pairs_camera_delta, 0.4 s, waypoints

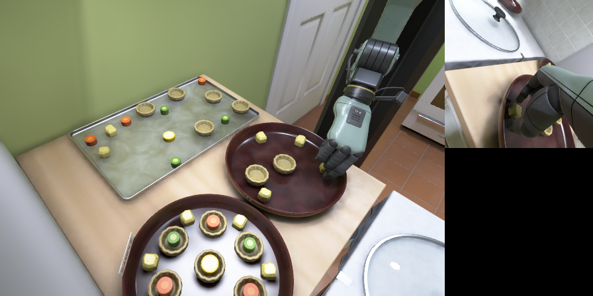R 260 43 658, -25 66 71, -29 65 -71, 24, tips 20 26 149, 20 84 150, 8 53 83, -14 49 77. Base. Camera 511, 7 -70 -71

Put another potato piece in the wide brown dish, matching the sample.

position x=-6 y=-20 z=-20 rotation rx=+0.0 ry=-0.4 rz=-0.4 grip=-2 thumb thumb_x=-1 thumb_y=+1 thumb_z=+0 index index_x=+0 index_y=-1 index_z=+0 middle middle_x=+0 middle_y=+0 middle_z=+4 ring ring_x=+0 ring_y=-1 ring_z=+3 | base forward=+0 left=+0 turn_left=+0.0
